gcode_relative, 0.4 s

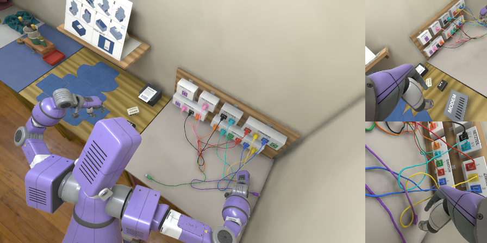R 412 -663 61, 15 -57 -80, 97 26 0, 16, tips 15 25 125, 15 69 126, 7 44 74, -10 40 66. L 459 220 264, 0 -1 -100, -82 57 -1, 15, tips 15 -25 124, 15 -68 125, 6 -43 75, -10 -40 67. Base. Camera -29 -278 1251, 51 5 -86, 27 -96 10

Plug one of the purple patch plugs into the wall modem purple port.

T1 G91 G1 X5.9 Y-20.0 Z-19.5 A10.9 B2.8 C-1.4 S16.6
T2 G91 G1 X0.0 Y0.0 Z0.0 A0.0 B0.0 C0.0 S15.7
